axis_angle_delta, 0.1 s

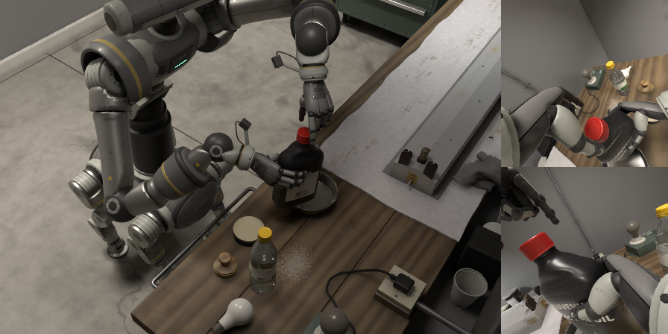R 677 -67 183, 45 83 -32, 88 -47 2, 51, tips 7 6 104, 17 69 105, 3 70 105, -11 70 102, -22 70 91. L 684 -54 303, -5 -6 -100, -78 63 0, 48, tips 13 1 104, 12 -84 105, 5 -36 62, -8 -34 56, -18 -33 50. Camera 1106 -824 1106, -41 54 -73, 79 61 1

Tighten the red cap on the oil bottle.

right position: -0.1 0.0 0.2; rotation: 0.52 -0.85 -0.01 0.1; gripper: 3.7; thumb: 0.7 3.9 -0.9; index: 0.0 -2.0 -0.3; middle: 0.1 -1.2 -0.2; ring: 0.0 -0.5 -0.1; little: 0.1 -0.3 0.0
left position: 0.1 0.2 0.0; rotation: -0.53 0.32 0.79 9.5; gripper: 3.7; thumb: 0.0 -0.6 0.0; index: 0.0 1.0 0.0; middle: 0.0 0.0 0.0; ring: 0.0 0.0 0.0; little: 0.1 0.0 -0.1
